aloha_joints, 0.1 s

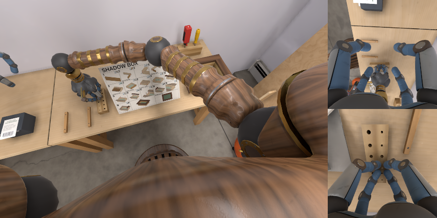R joints -13 77 -91 68 77 -84 33, 600 300 58, 0 0 -100, 66 76 0, 17, tips 0 -18 179, 18 0 179, 1 18 179, -18 0 179. L joints 80 96 -82 101 98 -97 -110, 595 561 324, 0 0 -100, 67 75 0, 86, tips 0 53 179, 53 0 178, 0 -53 179, -53 0 179. Torso joints 322. Base. Camera 95 -11 744, 40 -11 -91, -26 -97 0
[1.403, 1.682, -1.423, 1.768, 1.707, -1.690, -1.917, 0.44, 0.000, 0.053, 0.179, 0.053, 0.000, 0.178, 0.000, -0.053, 0.179, -0.053, 0.000, 0.179, -0.226, 1.336, -1.586, 1.186, 1.352, -1.467, 0.569, 0.09, 0.000, -0.018, 0.179, 0.018, 0.000, 0.179, 0.001, 0.018, 0.179, -0.018, 0.000, 0.179, 0.322, 0.000, 0.000, 0.000]

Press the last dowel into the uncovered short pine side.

[1.403, 1.683, -1.423, 1.768, 1.707, -1.690, -1.917, 0.44, 0.000, 0.053, 0.179, 0.053, 0.000, 0.178, 0.000, -0.053, 0.179, -0.053, 0.000, 0.179, -0.225, 1.328, -1.588, 1.184, 1.344, -1.461, 0.569, 0.08, 0.000, -0.019, 0.179, 0.018, 0.000, 0.178, 0.001, 0.018, 0.179, -0.018, 0.000, 0.179, 0.322, 0.000, 0.000, 0.000]
